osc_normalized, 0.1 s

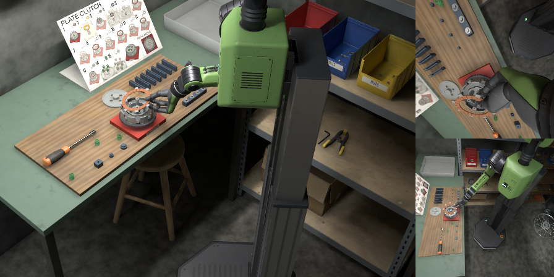R 362 -311 983, 94 -22 -27, -27 1 -96, 0, tips 13 39 124, 24 50 125, 5 52 125, -10 44 56. Base. Camera 166 1281 2317, -1 -73 -69, -100 -2 4

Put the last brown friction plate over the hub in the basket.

[0.000, 0.002, -0.031, 0.000, 0.015, -0.004, 1.00, 0.000, 0.000, 0.000, 0.000, 0.000, 0.000, 0.000, 0.000, 0.000, 0.000, 0.000, 0.000, 0.000, 0.000, 0.000]
